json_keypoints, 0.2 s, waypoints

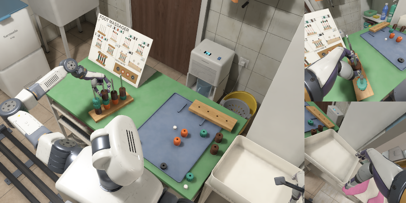R 355 -518 272, 0 0 -100, 100 0 0, 96, tips 15 -12 123, 21 106 124, 4 106 125, -13 107 122, -28 104 102. L 515 397 146, -18 -45 -87, -93 37 0, 28, tips 16 -25 124, 24 -67 125, 6 -69 125, -10 -43 56, -22 -42 51. Base. Camera -203 -269 1186, 57 31 -76, 48 -88 0
{"right": {"points": [354.6, -517.7, 392.0, 296.6, -517.7, 272.0, 412.6, -517.7, 272.0], "thumb": [14.9, -12.0, 123.1], "index": [21.1, 105.6, 124.2], "middle": [3.9, 106.3, 125.3], "ring": [-12.6, 106.7, 121.6], "little": [-28.1, 104.4, 102.2]}, "left": {"points": [536.8, 451.3, 251.1, 492.8, 406.3, 146.1, 537.5, 388.3, 146.2], "thumb": [15.6, -25.0, 124.4], "index": [23.8, -67.2, 125.3], "middle": [6.3, -69.2, 125.0], "ring": [-9.9, -42.9, 55.8], "little": [-21.8, -42.0, 50.8]}, "base": [0.0, 0.0, 0.000]}

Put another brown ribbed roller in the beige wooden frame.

{"right": {"points": [354.3, -517.9, 391.9, 296.3, -518.0, 271.9, 412.3, -517.9, 271.9]}, "left": {"points": [536.4, 451.1, 240.9, 499.5, 403.5, 135.8, 530.6, 391.0, 135.8], "thumb": [16.1, -38.1, 121.1], "index": [22.8, -60.6, 123.6], "middle": [6.2, -62.9, 123.2], "ring": [-10.2, -42.3, 56.1], "little": [-21.4, -42.0, 50.7]}, "base": [0.0, 0.1, 0.000]}
